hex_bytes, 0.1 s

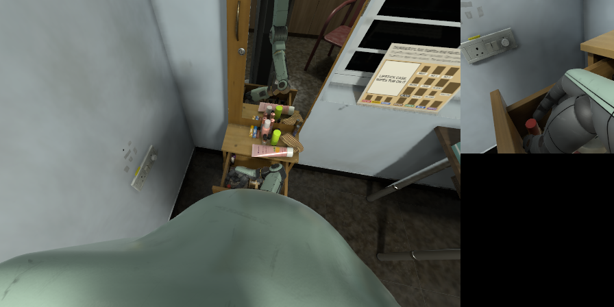R 1 932 357, -61 66 -45, -60 0 80, 14, tips 19 32 149, 20 80 150, 8 51 88, -14 49 79. Base. Camera 1005, 0 86 51, 100 0 0

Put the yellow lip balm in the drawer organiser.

7ED8067A07957D8855E28800800800800800800800800800800800800800800800
